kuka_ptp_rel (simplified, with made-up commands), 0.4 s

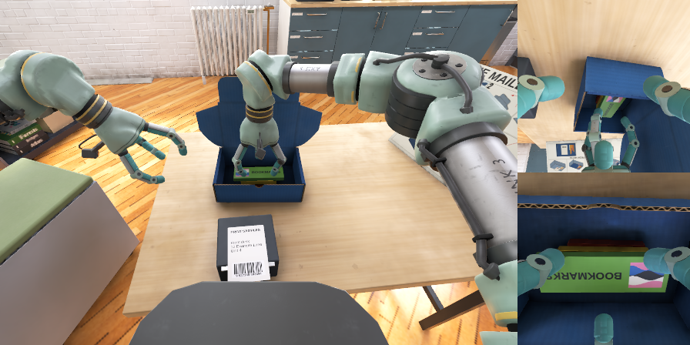R joints 102 6 -106 71 -103 96 151, 562 2 861, 0 1 -100, 48 88 1, 73, tips 0 -44 146, 39 22 146, -39 22 147. L joints 90 58 -77 105 -98 87 65, 504 214 929, 15 -51 -85, 74 62 -25, 73, tips 0 45 147, 38 -22 147, -38 -22 147. Torso joints 243. Base. Head 0 44. Camera 108 3 1282, 71 0 -70, 0 -100 0

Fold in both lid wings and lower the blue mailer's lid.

R: PTP_REL {A1 2.71, A2 4.22, A3 1.55, A4 4.28, A5 1.63, A6 -1.18, A7 -15.25}
R: GRIP(74.2)
R: SET_thumb({thumb_x 0.0, thumb_y -3.9, thumb_z 1.0})
R: SET_index({index_x 4.9, index_y 3.0, index_z 1.0})
R: SET_middle({middle_x -4.9, middle_y 3.0, middle_z 1.0})
L: PTP_REL {A1 2.50, A2 -3.89, A3 -0.45, A4 -6.96, A5 0.80, A6 2.10, A7 -18.78}
L: GRIP(74.0)
